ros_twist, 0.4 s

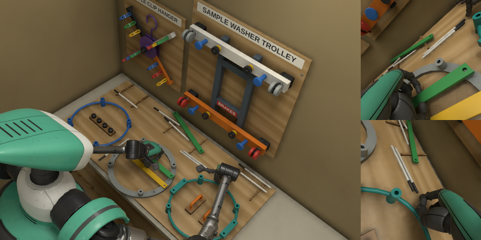R 598 -237 855, -11 -8 -99, 82 56 -14, 0, tips 33 78 94, 28 106 124, 6 40 64, -10 38 59, -22 38 55. L 489 35 847, 3 7 -100, -100 -6 -3, 8, tips 18 -30 107, 20 -63 108, 7 -45 63, -10 -43 56, -22 -42 51. Base. Camera -187 -659 2204, 51 43 -75, 69 -73 6

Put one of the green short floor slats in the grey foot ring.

right_twist: {linear: {x: 0.000, y: 0.000, z: 0.000}, angular: {x: 0.00, y: 0.00, z: 0.00}}
right_gripper: {position: 0.000}
right_thumb: {thumb_x: 0.000, thumb_y: 0.000, thumb_z: 0.000}
right_index: {index_x: 0.000, index_y: 0.000, index_z: 0.000}
right_middle: {middle_x: 0.000, middle_y: 0.000, middle_z: 0.000}
right_ring: {ring_x: 0.000, ring_y: 0.000, ring_z: 0.000}
right_little: {little_x: 0.000, little_y: 0.000, little_z: 0.000}
left_twist: {linear: {x: 0.001, y: -0.001, z: -0.008}, angular: {x: 0.00, y: 0.00, z: 0.00}}
left_gripper: {position: 0.000}
left_thumb: {thumb_x: 0.003, thumb_y: 0.002, thumb_z: 0.001}
left_index: {index_x: 0.001, index_y: 0.002, index_z: -0.003}
left_middle: {middle_x: 0.000, middle_y: 0.000, middle_z: 0.000}
left_ring: {ring_x: 0.000, ring_y: 0.000, ring_z: 0.000}
left_little: {little_x: 0.000, little_y: 0.000, little_z: 0.000}
cmd_vel: {linear: {x: 0.000, y: 0.000}, angular: {z: 0.000}}
